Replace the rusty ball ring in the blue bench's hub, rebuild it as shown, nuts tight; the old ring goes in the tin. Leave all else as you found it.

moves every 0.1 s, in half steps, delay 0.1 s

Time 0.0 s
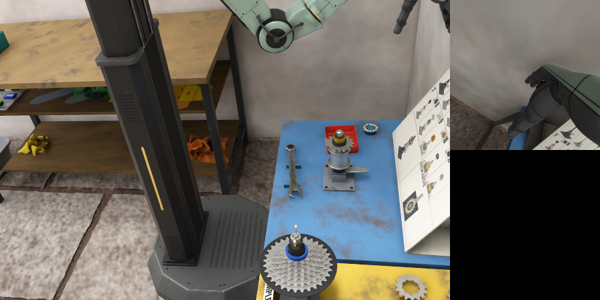C539 R617657557500600500599500486115t519487648i527625649m505626650r484626645e513644555

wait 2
R500502500e496496500
Re493490499
Re491484500
Re488480499
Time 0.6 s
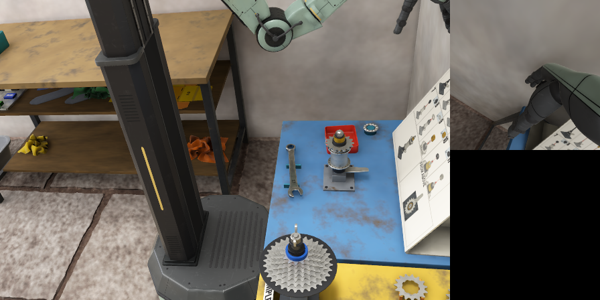C539 R617657557500600500599500486115t519487648i527625649m505626650r484626645e512643555

Re487476500
Re484474499
Re484472499
Re484470499
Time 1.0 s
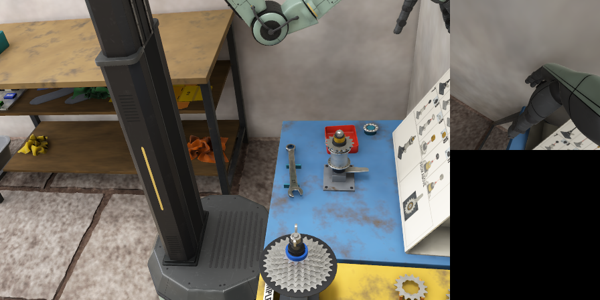C539 R617657557500600500599500486115t519487648i527625649m505626650r484626645e510637555

Re484468499
Re484468499
Re487468500
Re488470499
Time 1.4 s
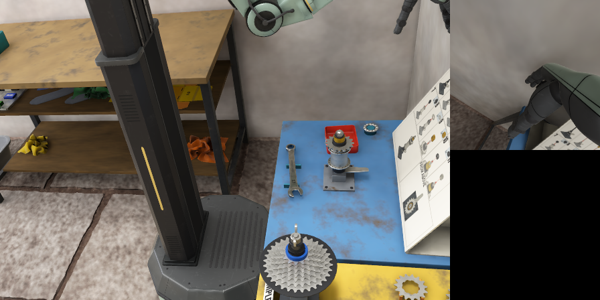C539 R617657557500600500599500486115t519487648i527625649m505626650r484626645e507630555

Re491474500
R500498500e493480499
Re494486501
hold
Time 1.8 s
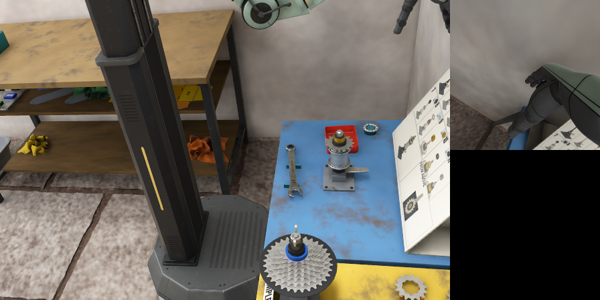C539 R617657557500600500599500486115t519487648i527625649m505626650r484626645e504624555

hold
hold
hold
B499500500
B491500500
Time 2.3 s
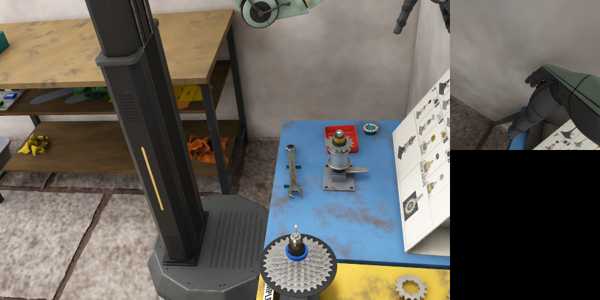C539 R617657557500600500599500486115t519487648i527625649m505626650r484626645e504624555

B478500500
B465500500
B460500500
B462500500
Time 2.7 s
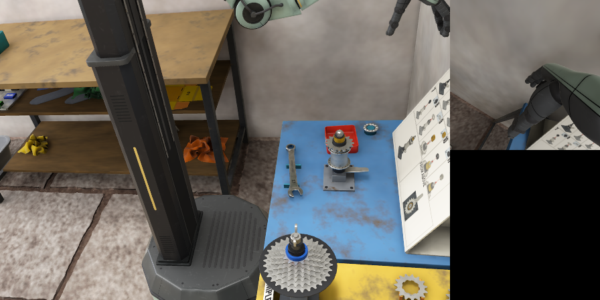C539 R610658558499600500599501486115t519487648i527625649m505626650r484626645e496624556

B472500500
R508506498 B487500500
hold
hold
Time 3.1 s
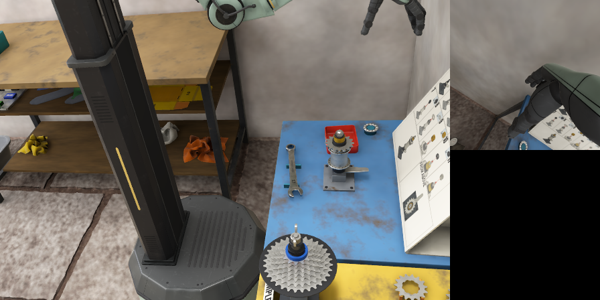C539 R595656560501600500599499486115t519487648i527625649m505626650r484626645e483624557

hold
hold
hold
hold
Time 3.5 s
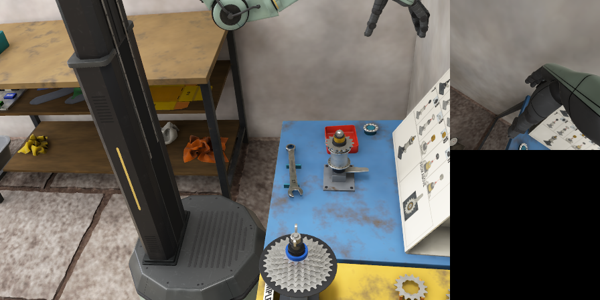C539 R597657560500600500599500486115t519487648i527625649m505626650r484626645e484624557

hold
hold
hold
hold
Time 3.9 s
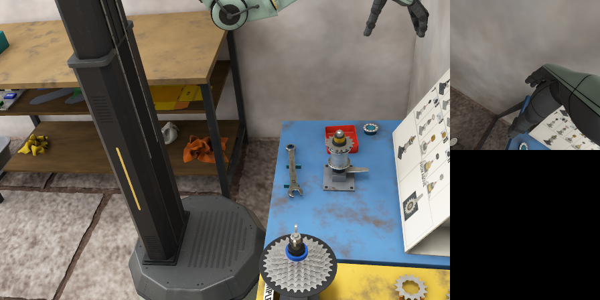C539 R597657560500600500599500486115t519487648i527625649m505626650r484626645e484624557

Ri499500500m500494500r500499500
Ri496500500m500466495r500479501
Ri494500500m501437471r500444487
Ri494500499m502439450r502426452
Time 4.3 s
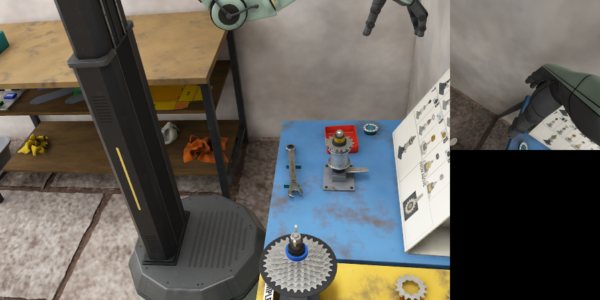C539 R597657560500600500599500486114t519487648i526625649m505615650r484621646e484624557

Rm503463448r503448440
Rm502488468r503478453
Rr501497480
Rm500499496r500499492
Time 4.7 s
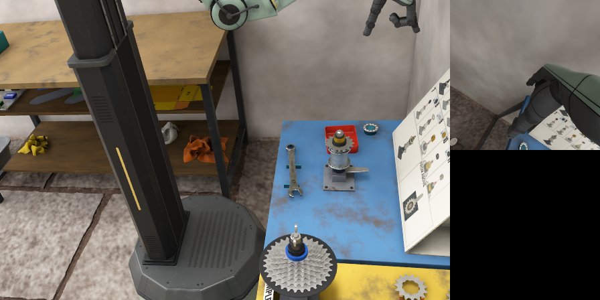C539 R597657560500600500599500486080t519487647i520620650m508553592r487548586e484624557

R499500498t500501500i499500500r500501495
R489500483500502500500t500504501i499497500
R475500463500506500500t500508501i500494500
R460500442500510500500t500510501i500491500
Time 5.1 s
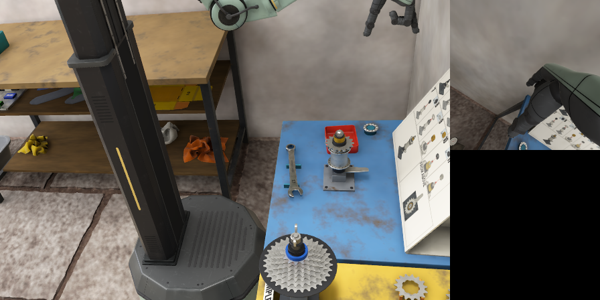C539 R595657557500600500599500485076t520489648i519617650m508552590r487549580e481625556

R449500425499512498500t500511500i500490499
R446500418499512498500t500511500i500490500
R445500416500514500500t500511500i500490496
R444500414500514500500t500510499i500490490
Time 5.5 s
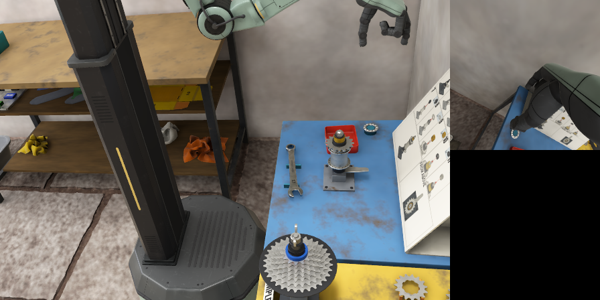C539 R586657543501600500597499477059t520502649i520606650m508552590r487549580e474628553

R442502415500514500500t500510493i501490485
R443502417498514501500t501511485i502491484
R445500416498514501500t502510482i502491490
R444500414498514501500t502508486i502490495
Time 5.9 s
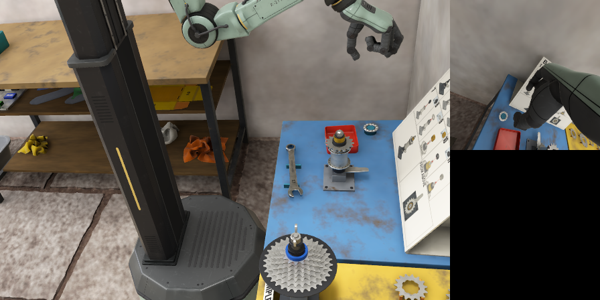C539 R573657524502600500594498467037t520516642i521592635m508552590r487549580e464631550

R444500414498512501500t501508493i501490499
R445500416497512499500t500509498i500495500
R445502416497514499500t500509499i501495500
R443500417500514500500t500507500
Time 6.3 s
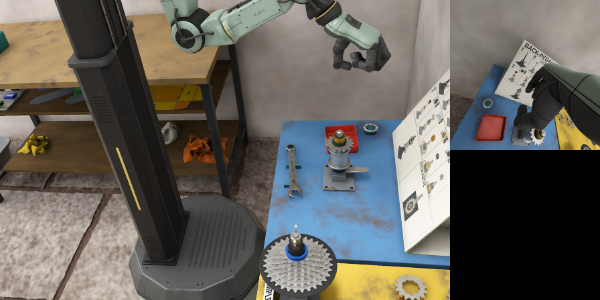C539 R561657505503600499591497458021t522527629i523581630m508552590r487549580e457632547

R445500416500514500500t500501500
R444500414498514501500t500501500i500499500
R444500414497514499500t500501500
R445500416497514499500t500500499i500499500
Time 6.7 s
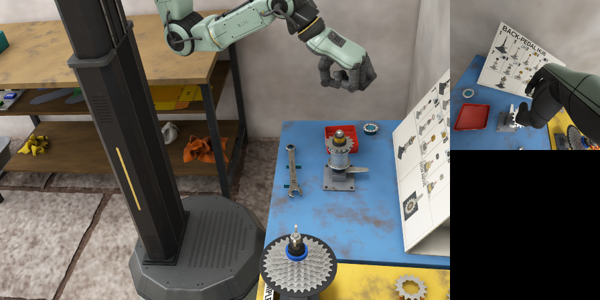C539 R548657486503600499585497448014t522532629i524578630m508552590r487549580e453633545

R443502417498512501500t501506498i501493498m500500497r500500497
R447508415498508501500t500502500i500499500m501500500r500499500
R453520414498502501500t500505499i500496498m500500499r500500499
R461532417498492501500t500499501i499504501m500500502r500500501
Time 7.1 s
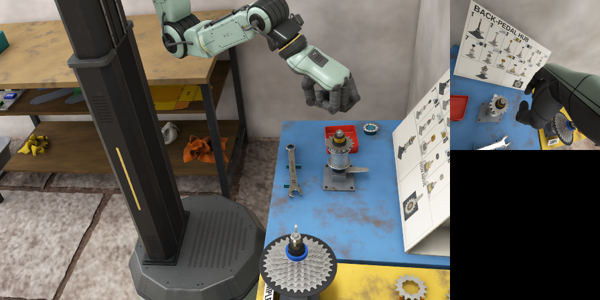C539 R536658468504600498581496441008t523536627i524574629m508552588r487549578e452632541

R466542423498482501500
R474538439498484501500r500500501
R485526461499488498500
R493514481
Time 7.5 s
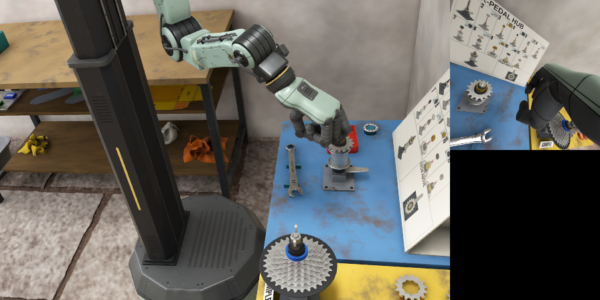C539 R528666450504600498587496450010t522536628i523578630m508552590r487548579e453630532

R496506493498498501500
hold
hold
hold
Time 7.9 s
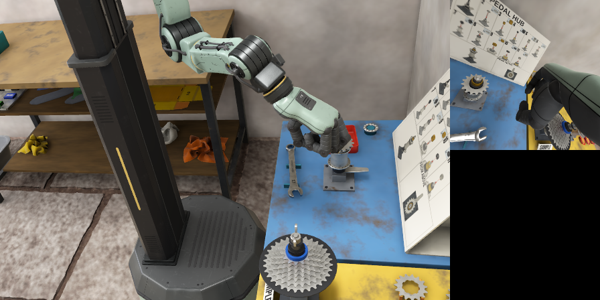C539 R527668448504600498588496452011t522535628i523578630m508552590r487548580e453630531

R502500508500514500500
R507500519500528500500
R510502529500540500500
R512502532500548500500
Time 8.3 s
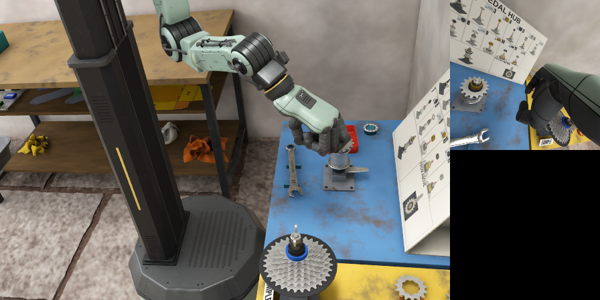C539 R528668450504600498580496440011t522535628i523578630m508552590r487548580e452632537

R512502534500552500500
R512500534500552500500
R512502534498554501500
R512502534500554500500
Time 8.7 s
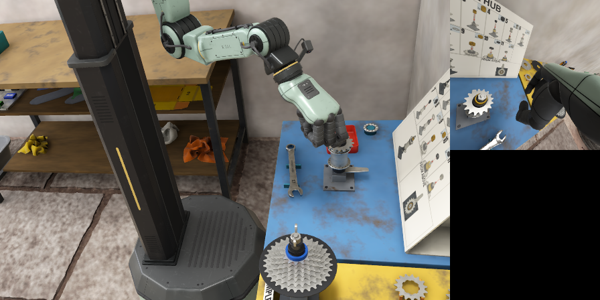C539 R530668458503600496550496414011t522535628i523578630m508552590r487548580e451633544

R513502536500556500500
R513502536501558502500
R514502538501560502500
R515502539501562502500
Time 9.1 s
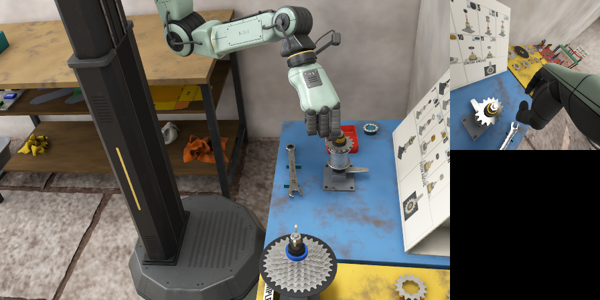C539 R533669466501600495509495401011t522535628i523578630m508552590r487548580e457632544

R515504539501562502500
R515504539503562501500
R515502539503562501500
R513500531501550502500
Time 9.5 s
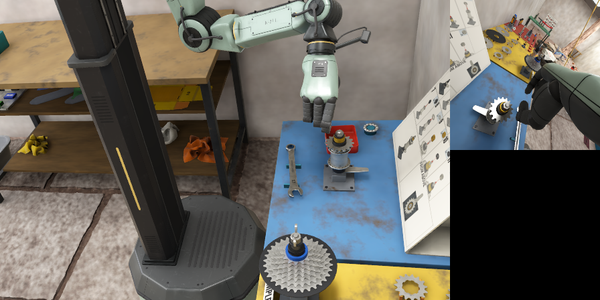C539 R536669475499600495462495408011t522535628i523578630m508552590r487548580e469629542

R510500520501532502500
R504502512503518501500
R500502504503508501500
hold
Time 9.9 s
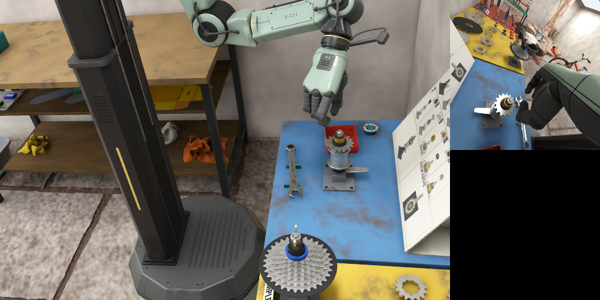C539 R538669479497600495443495418011t522535628i523578630m508552590r487548580e474627541

R500500500502500499500
hold
hold
R505506497500488500500
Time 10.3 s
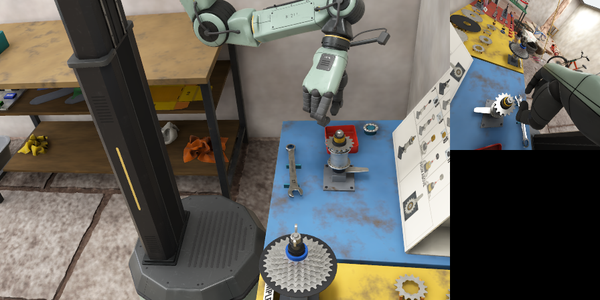C539 R538669479498600496442496419011t522535628i523578630m508552590r487548580e475626541

R510514493500474500500
R514524488500460500500
R520528486500454500500
R516530488500462500500
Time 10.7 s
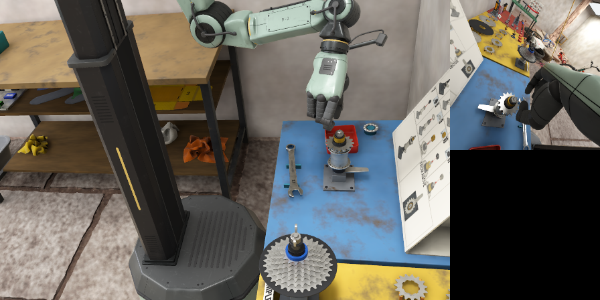C539 R540673477498600496462496408011t522535628i523578630m508552590r487548580e470628543

R510528493499474498500
R504526498499486498500
R502520499
R500512500
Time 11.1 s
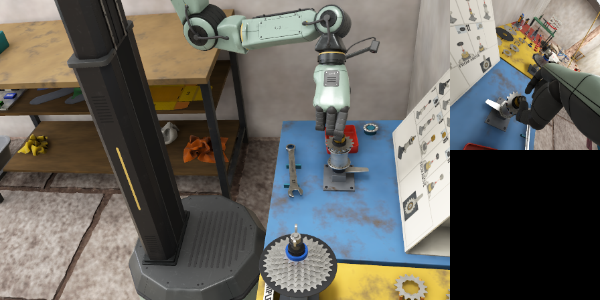C539 R542679476499600496478496403011t522535628i523578630m508552590r487548580e467629543

hold
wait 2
Rt500503500i501497500
Rt500505500i501495500
R500500500500498500500
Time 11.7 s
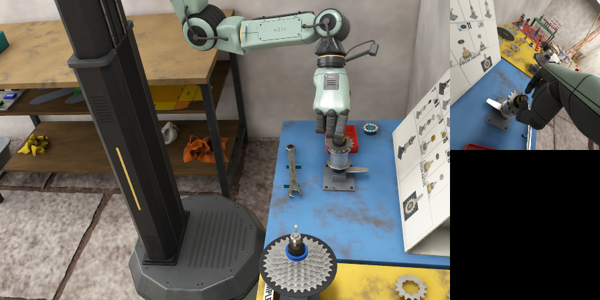C539 R542680476499600496478496403010t523536628i523578630m508552590r487548580e467629543

Ri500495500
R499500498t500496500i500495500
Rt500496500i500495500
R500500500500498500500t500502498i500497498m500500499
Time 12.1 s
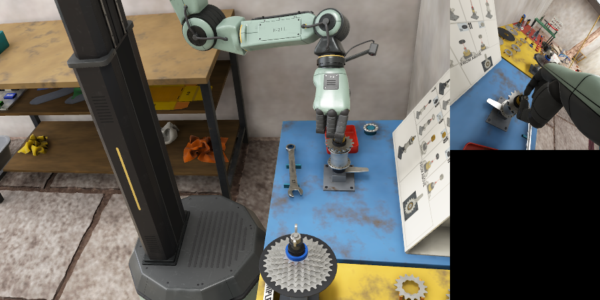C539 R542680475499600496479496402005t522537629i524571631m508552590r487548580e467630543

Rt501513494i502489493m500500497r500500497
R501500502500494500500t502522489i504482488m500499496r500500496
R500500500500488500500t502522489i504481487m500500496
R500500500500480500500t503523489i505478487m500500496r500500496
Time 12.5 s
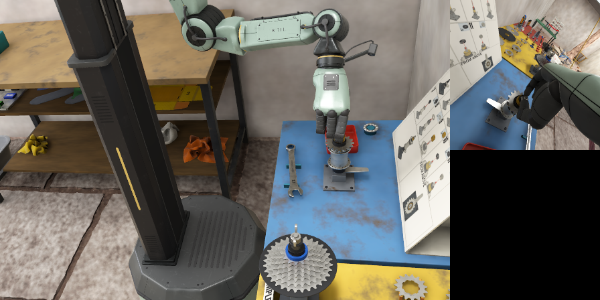C539 R542680475499600496482496402003t523539628i524570630m508552587r487548577e465630544

R502500499500476500500t502523488m500500496
R502500499500474500500i505478486m500500496r500500497
R501502497500474500500t501523487m500500496r500501497
R504502498499474498500
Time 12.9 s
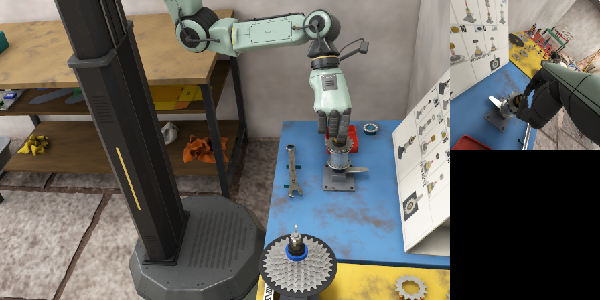C539 R542680475500600496498496400002t525540628i524570631m508552582r487549573e461631545

R504502498497474499500m500500496r500501497
R504502498500474500500
R504502498500474500500i505477484m500501497r500501497
R505502497500472500500
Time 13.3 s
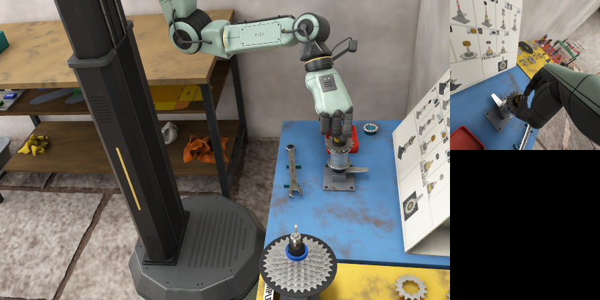C539 R542680475501600496516496401003t526539629i524570631m508552578r487550570e457632546

R506504499500472500500
R504504500500476500500t498524486m500501499r500501499
R504502500499480498500
R504502500499488498500
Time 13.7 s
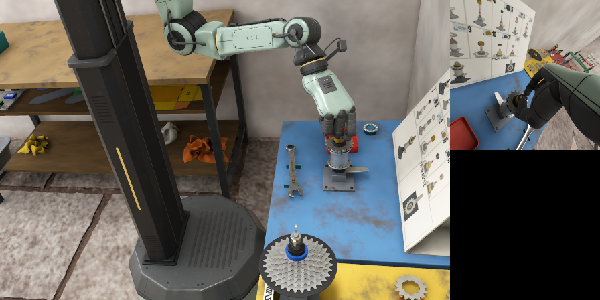C539 R542680475501600496534496406004t527539629i524570631m508553576r487551568e453633547

hold
hold
Rt498513494i503487493
R504504500501502502500t500499500i500499500
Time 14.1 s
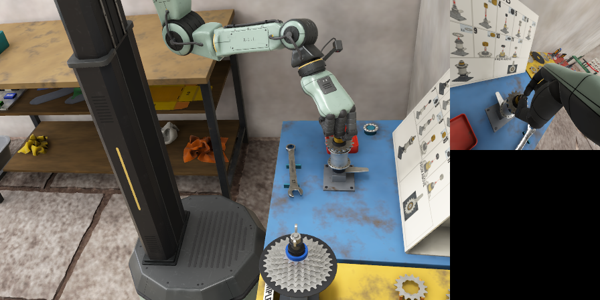C539 R542680475502600496538495408004t527539629i524570631m508554576r487551567e452633548

R504504500501510502500i500501500
R503504501500516500500
R501504502498528501500t500499500i499502500
R499502503499540503500t500499500
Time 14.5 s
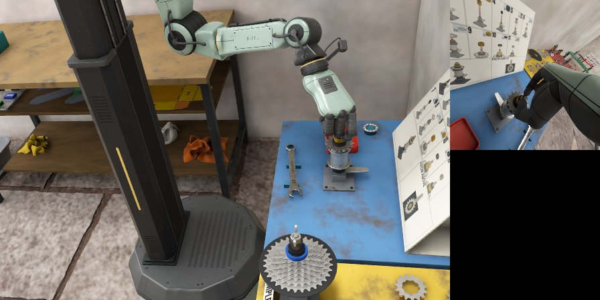C539 R543680475502600496529496405006t527537629i524571631m508554576r487551567e454633547

R499502503501538502500t500495500i499506500m500500501r500500501
R501502502500532500500t498495500i499508499m500499506r500498506
R500500500500538500500t497498500i499506499m500498509
R501498502500544500500t497501500i500501500m500498509r500499506
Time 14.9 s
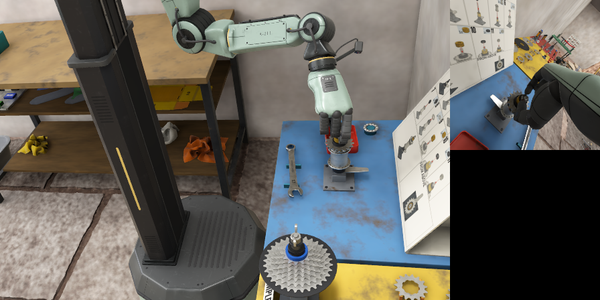C539 R542680475500600496502496400014t526533629i523578631m508553579r487550571e459632546

R501500502501536502500i500499500m500500507r500499506
R501500502501522502500t498501500m500501505r500499506
R500500500500510500500i500499500
Rm500500502
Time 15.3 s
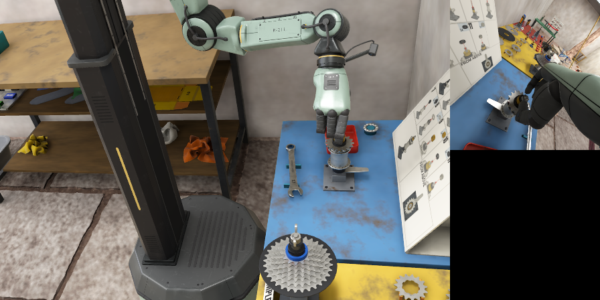C539 R543680475499600496478496402012t523534629i523578631m508552588r487548578e467630544

Rr500500501
hold
R500500500t500501500i500498500
Rt500504500i501495500
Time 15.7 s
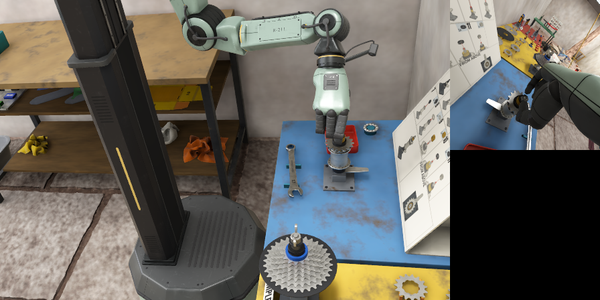C539 R542680475499600496478496403011t522535629i523578631m508552589r487548580e467630543

Ri501495500
Rt500504500i501494500
R500500500500498500500t500498500i500495500
Rt500498499i500495500
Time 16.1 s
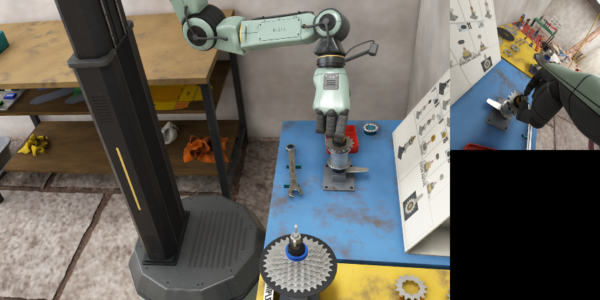C539 R542680476499600496478496402006t522537630i524572631m508552589r487548580e467630544

Rt501503497i501496497
R500502500500498500500t501514494i502488493m500500497r500500497
Rt502522489i504481487m500500496r500500496
R501498502500494500500t502522489i504480487
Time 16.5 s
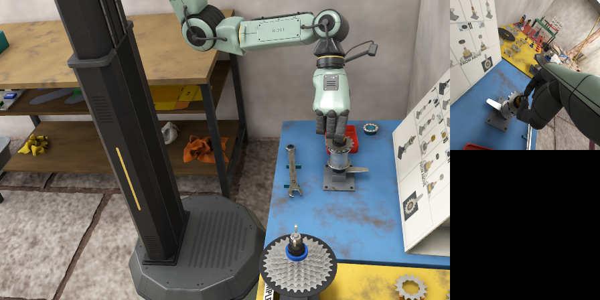C539 R542680475499600496480496402003t523538628i524569630m508552588r487548578e466630544

R500500500500488500500t503523488i505478486m500500496r500500496
R502500499500480500500t502523488i504477486m500500496
R502500499500476500500m500500496r500500497
R502500499500474500500m500500496r500501497
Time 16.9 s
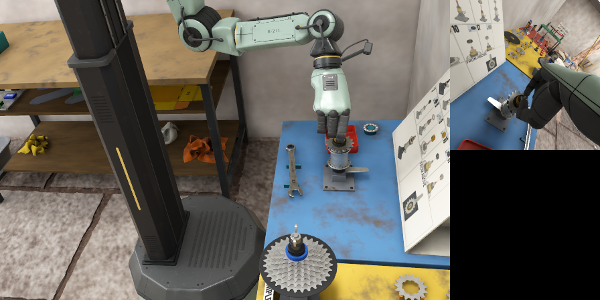C539 R542680475500600496490496401003t524539629i525569631m508552583r487549574e464630544

R502502499500474500500
R502502499500474500500t500524486i505477484m500500496r500501497
R503502501498474501500
R504502500498474501500m500501497r500501497
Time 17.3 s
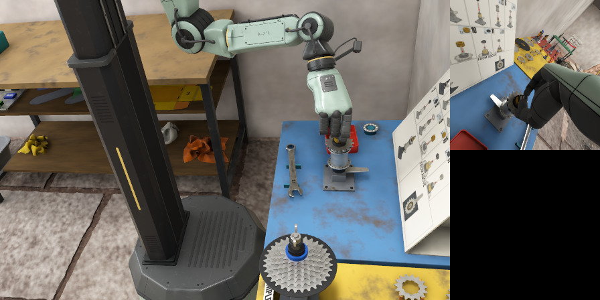C539 R542680475500600496509496400003t526539629i524569631m508552578r487550570e459632546

R504502500500472500500
R504502500500472500500
R504502500500472500500m500501499r500501499
R503502501499476498500
